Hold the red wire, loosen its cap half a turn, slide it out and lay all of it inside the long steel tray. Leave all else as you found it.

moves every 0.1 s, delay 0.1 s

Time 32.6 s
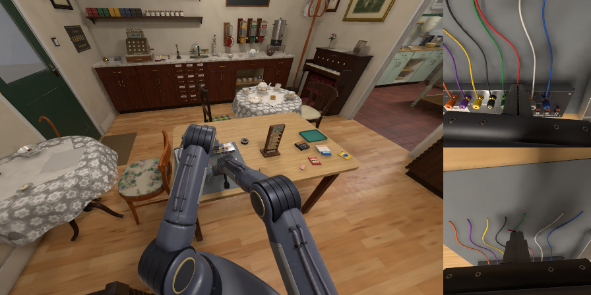C541 R497669386488587549403500475000e530579294 L479668425496595530401500486001e482572340

R503499490 L502500492
R504499487 L502499490
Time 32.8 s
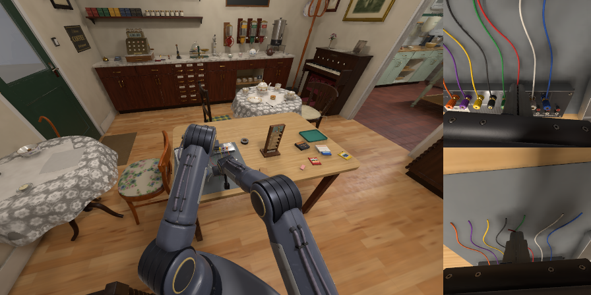C541 R498669385488587549403500475000e530578294 L479668424496595530401500486001e482571339

R505498485 L503498489
R505499485 L503498490
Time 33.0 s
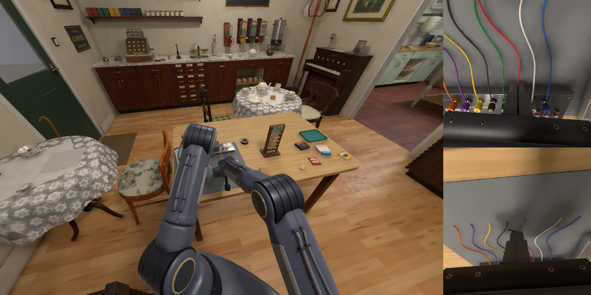C541 R499669382488587549403500475000e531574292 L480669422496595530401500486001e482569338

R503499488 L502499492
R502500492 L501499494
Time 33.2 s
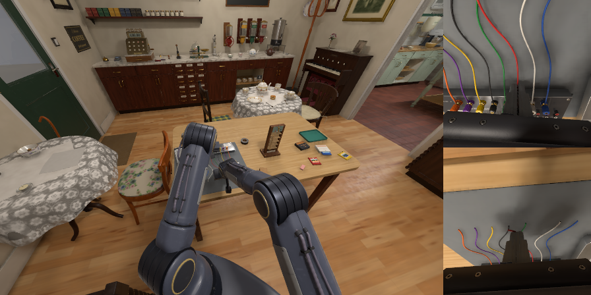C541 R499669380488586549403500475000e531573291 L480668420496595530401500486001e482569337

hold
R501499498
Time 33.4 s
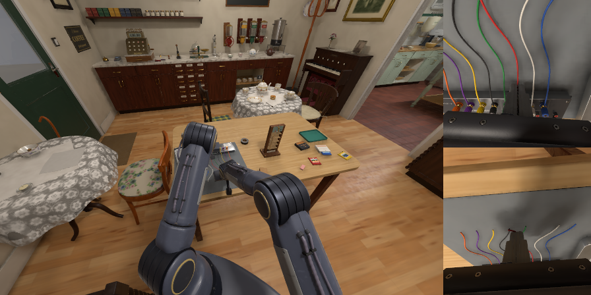C541 R500669378488587549403500475000e531572290 L480668419496595530401500486001e483568337

hold
L500499499
R500499499500500500516
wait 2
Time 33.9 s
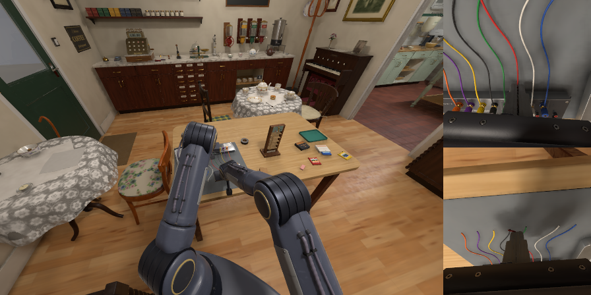C541 R500669378488587549403500475000e531572290 L480668419496595530401500486001e483568337

hold
hold
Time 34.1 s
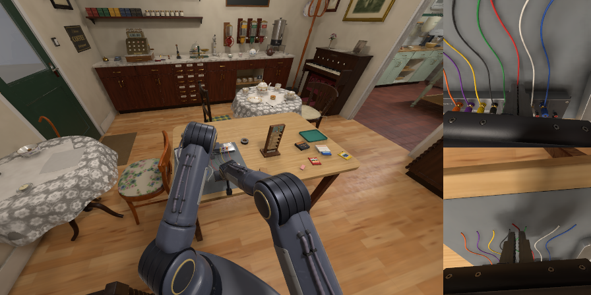C541 R500669378488587548403500475012e531572290 L480668419496595530401500486001e483568337

hold
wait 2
R500495499
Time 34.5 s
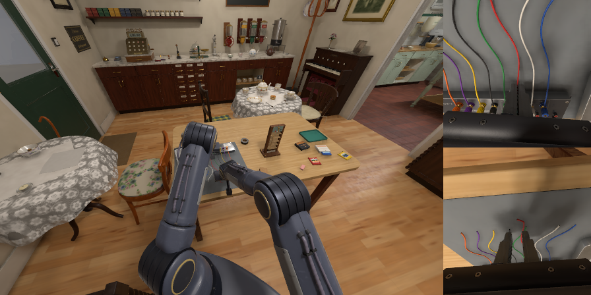C541 R500669378488587548403500475016e531572290 L480668419496595530401500486001e483568337

R502490498 L500498499
R509484496 L500494499501499501500
